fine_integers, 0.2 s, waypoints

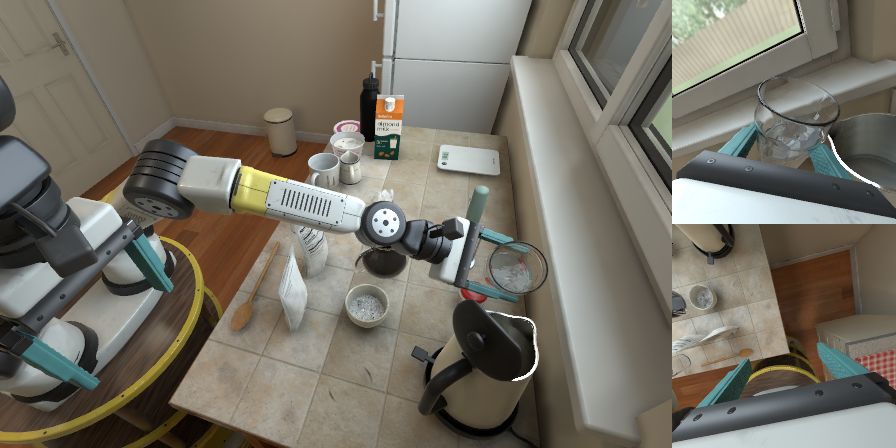R 498 -126 403, 0 0 -100, 0 -100 0, 110. L 971 199 252, 92 15 -37, -10 -82 -57, 79. Camera 798 -225 733, -25 67 -70, 95 30 -5
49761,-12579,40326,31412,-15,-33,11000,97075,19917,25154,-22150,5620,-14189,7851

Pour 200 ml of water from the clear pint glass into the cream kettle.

49752,-12563,40329,31412,-3,-16,11000,96896,20117,25205,-22126,5627,-14184,5473
